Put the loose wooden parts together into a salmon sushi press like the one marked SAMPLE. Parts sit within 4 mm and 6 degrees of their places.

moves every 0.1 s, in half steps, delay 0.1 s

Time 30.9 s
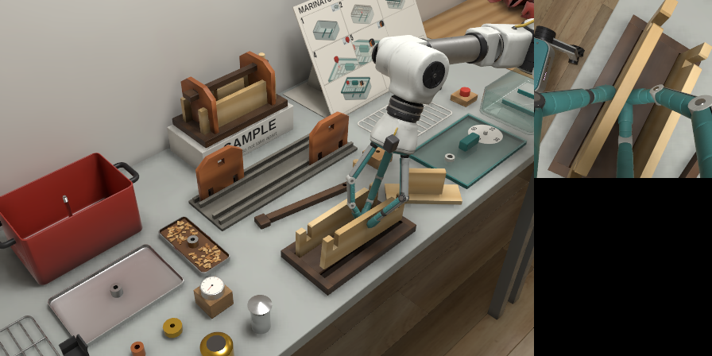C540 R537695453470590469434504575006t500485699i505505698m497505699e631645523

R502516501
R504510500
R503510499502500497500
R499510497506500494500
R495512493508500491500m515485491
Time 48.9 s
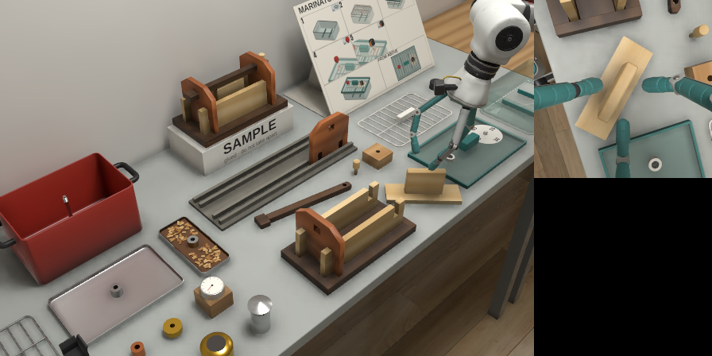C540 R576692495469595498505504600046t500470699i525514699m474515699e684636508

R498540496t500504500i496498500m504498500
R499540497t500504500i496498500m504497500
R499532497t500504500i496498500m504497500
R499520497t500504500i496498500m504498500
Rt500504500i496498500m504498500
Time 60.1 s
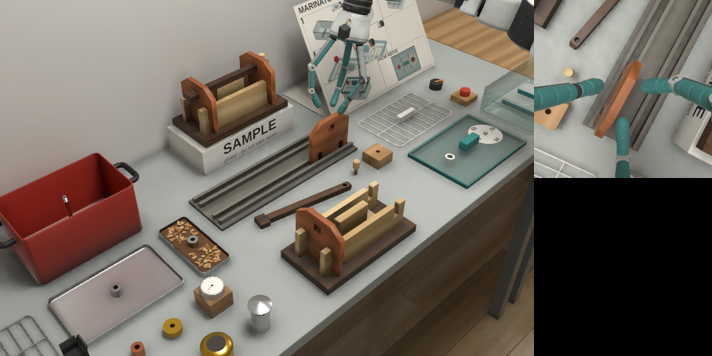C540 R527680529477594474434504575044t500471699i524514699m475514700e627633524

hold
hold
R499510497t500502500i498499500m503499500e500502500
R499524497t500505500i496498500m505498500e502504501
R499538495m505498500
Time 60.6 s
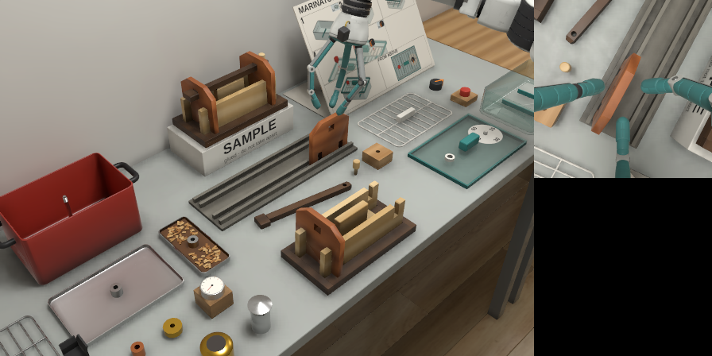C540 R526682530476594475434503575041t500473699i523514699m477514700e627633524

R500542496t500505500i497498500m504497500
R500540496t500505500i497498500m504497500
R502532497t500505500i497498500m504497500
R499520497t500505500i497498500m505497500
R499510497t500505500i497498500m505498500
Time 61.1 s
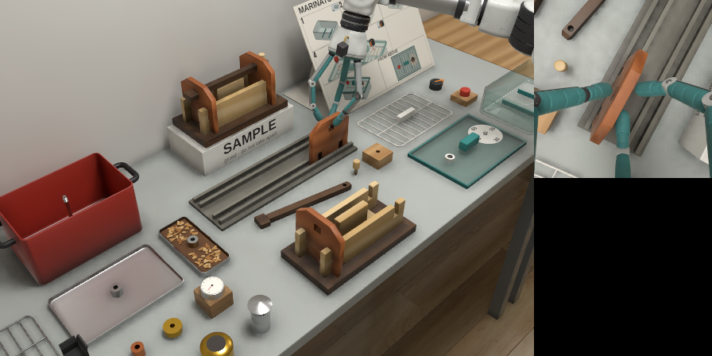C540 R526690530476594475434504575026t500481699i518510699m484509700e628635524

Rt500505500i497498500m505498500
Rt500505500i497498500m504497500
Rt500499500i497498501m504497500
Rt500499500i497498501m505496500
Ri501501500m505496499
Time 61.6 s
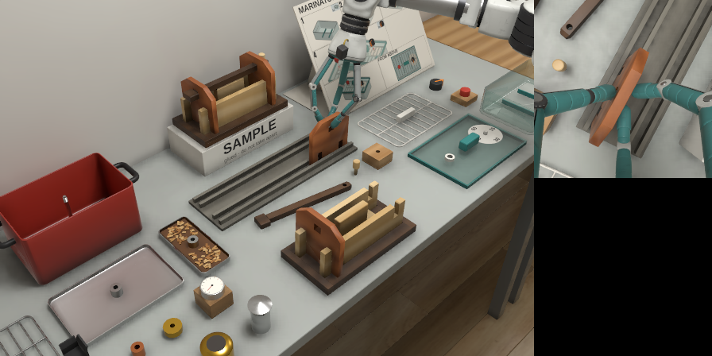C540 R526691530476594475434503575017t500484700i514508700m489507700e628636524

Rm505496500
Rt500502499i498499499m502498499
Rt500508497i489493497m508494496
Rt500515495i481489493m515489492
Rt500518494i480488492m519486490
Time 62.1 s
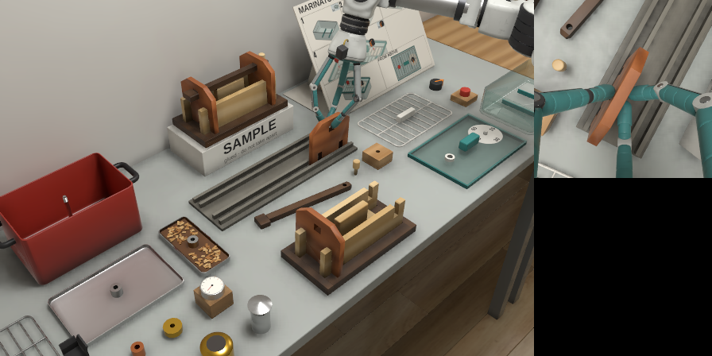C540 R526691530476594475434504575009t500485699i508506698m495506699e628636524

Rt500518494i487490494m515486492
Rm515486492
R502484497t500517494i489489494m515485492
R502464497m514485492
R508444482501512498500
R518434453501534498500
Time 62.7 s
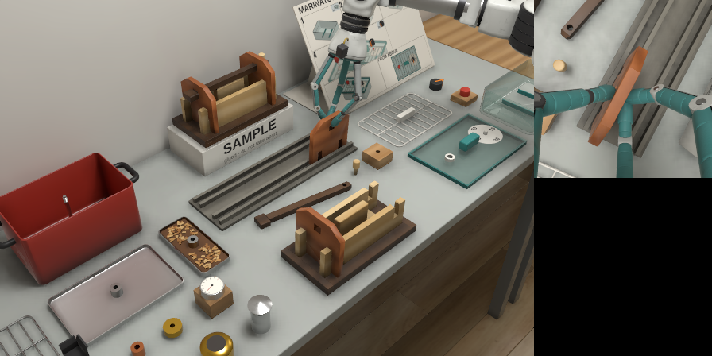C540 R526690530476594475434504575006t500485699i506505697m497505698e628635524

R531436423500554500500m513484492
R542444404500570500500i489489494m512483492
R545454394499576502500
R545460390497580501500i490488495
R543462389497582501500e551476492
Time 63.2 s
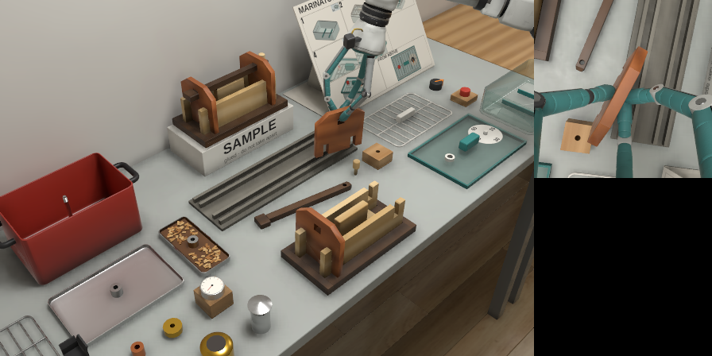C540 R531678517469594485464503593006t500485699i506504697m497504698e640631523

R543460389496582500500
R543462389496582500500i491489495m511483493
R543462389496582500500
R541462390498582499500
R541462390498582499500
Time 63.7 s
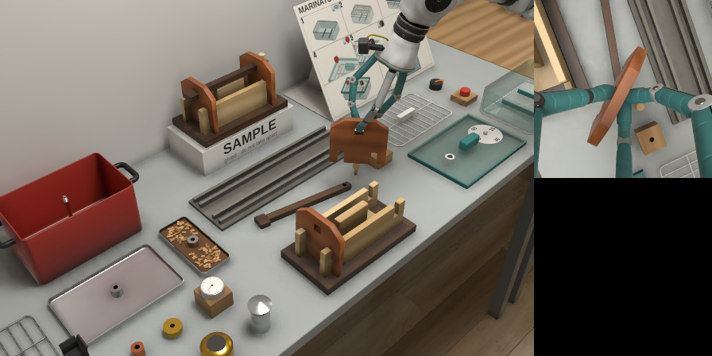C540 R540671496465594503520505598006t500484699i506504698m496504698e645626522

R540468391498582499500i492489495m510482492e438442496
R538480395498580499500
R532500412498566499500
R521522440498546499500
R512530468i493489496m509483493
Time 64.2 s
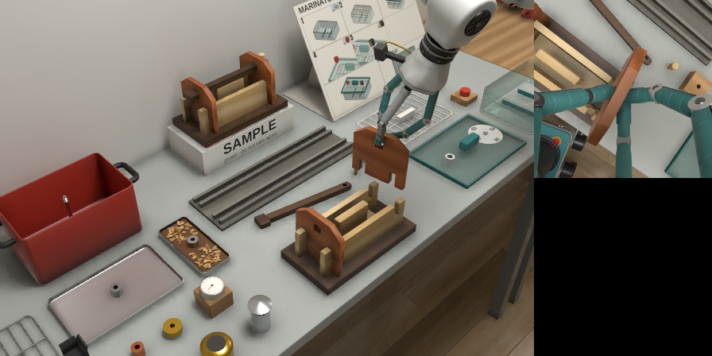C540 R548666476472594520568505573005t500484699i506503697m496503698e631614521

hold
hold
hold
hold
R502498497t500519493i494488496
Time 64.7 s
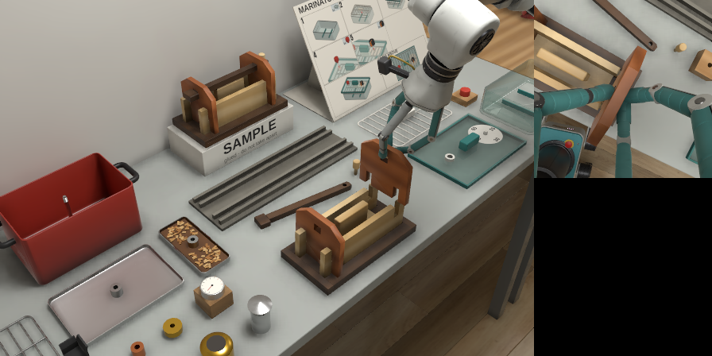C540 R550670473474594522576505565006t500484699i506503698m496503698e627614521

R502502497501502503500
R504506498500502504500
R504510498
R503512499500500504500
R502512497
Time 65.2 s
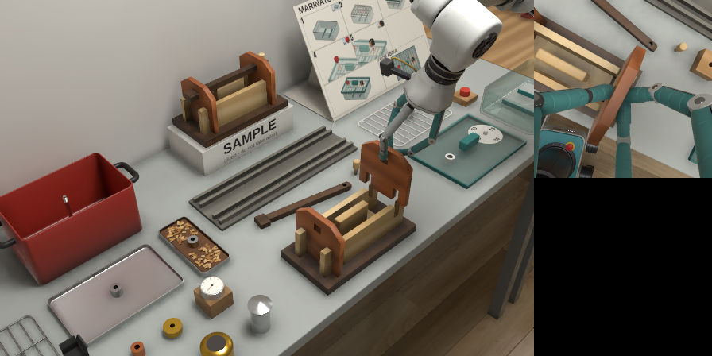C540 R550671473473594522576507565006t500484699i506503698m496503698e629615521

R502512497i495488496m509484494
R502512497
R499512497
R499512497
R499512497
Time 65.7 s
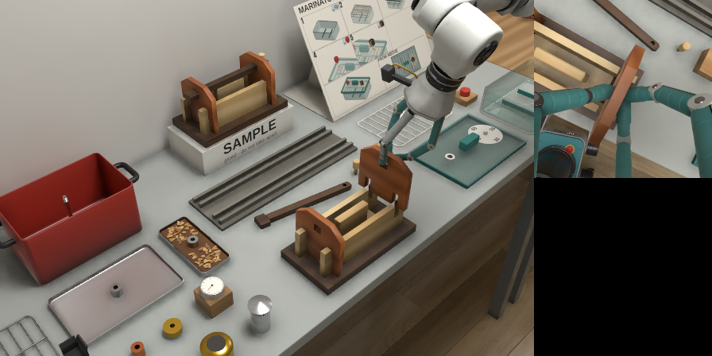C540 R550675473472593522576508565006t500483699i507502698m497503698e630617522

R500512496
R500512496
R500512496
R500514496
R502514497
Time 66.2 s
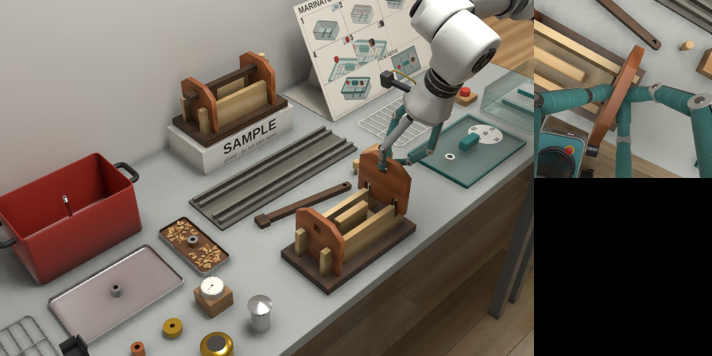C540 R550677473472593522576508565006t500483699i507502698m497503698e629618522

R502512497
R501512498
R499512497
R499512497
R500512496
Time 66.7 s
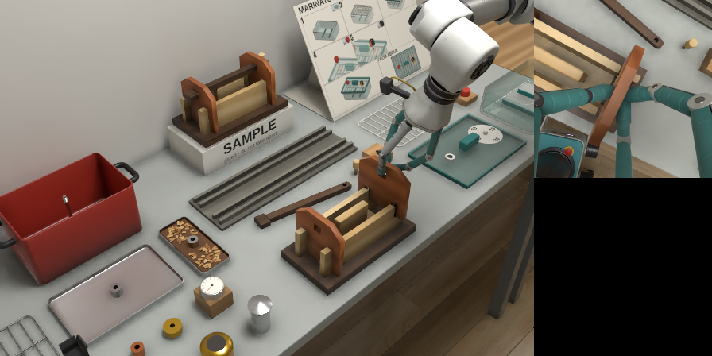C540 R550681473472593522576508565006t500483699i507502698m497503698e629619522

R499512495503500499500
R499512495505500496500
R501496498502500497500
Rt499521493m506485495
hold
